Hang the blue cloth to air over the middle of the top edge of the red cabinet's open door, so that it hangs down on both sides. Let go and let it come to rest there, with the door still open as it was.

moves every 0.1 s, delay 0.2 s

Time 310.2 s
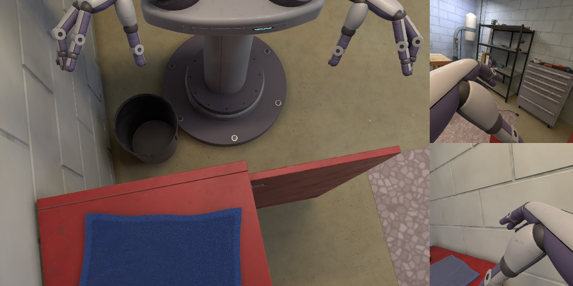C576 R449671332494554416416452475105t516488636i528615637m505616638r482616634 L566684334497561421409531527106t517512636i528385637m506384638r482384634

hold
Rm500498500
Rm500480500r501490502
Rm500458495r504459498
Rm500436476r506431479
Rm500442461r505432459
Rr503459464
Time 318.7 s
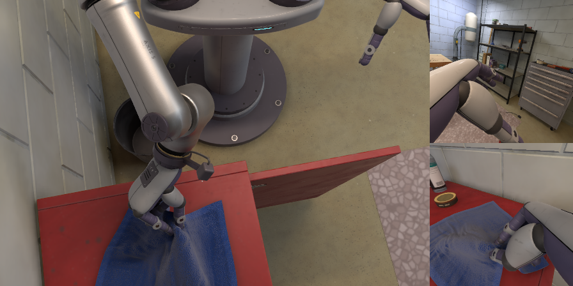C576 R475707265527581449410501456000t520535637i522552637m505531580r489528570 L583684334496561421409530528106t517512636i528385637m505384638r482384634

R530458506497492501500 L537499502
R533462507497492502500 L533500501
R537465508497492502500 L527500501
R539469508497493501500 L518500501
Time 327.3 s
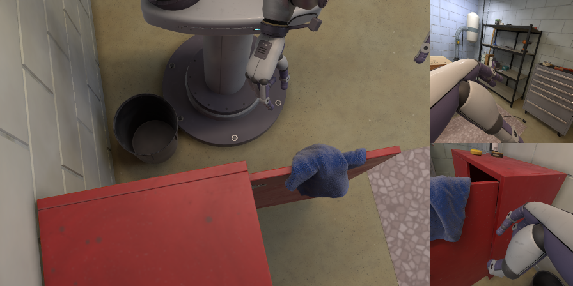C576 R533750345530588463435490425026t517518637i526585638m506536598r489530588 L606684335496561421409530527106t517512636i528385637m506384638r482384634

hold
hold
hold
hold
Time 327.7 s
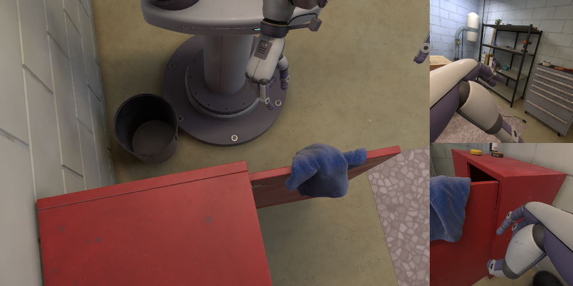C576 R533750345530588463435490425026t517518637i526585638m505536598r489530588 L606684335496561421409530527106t517512636i528385637m506384638r482384634

hold
hold
hold
hold
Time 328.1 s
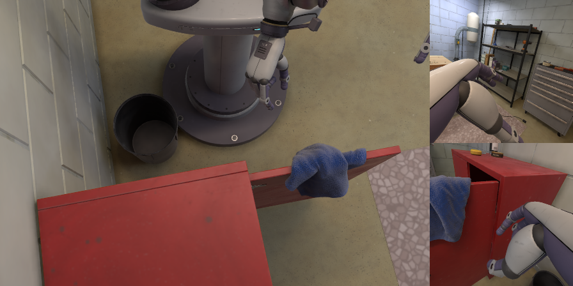C576 R533750345530588463435490425026t517518637i526585638m505536598r489530588 L606684335496561421409530527106t517512636i528385637m506384638r482384634

done
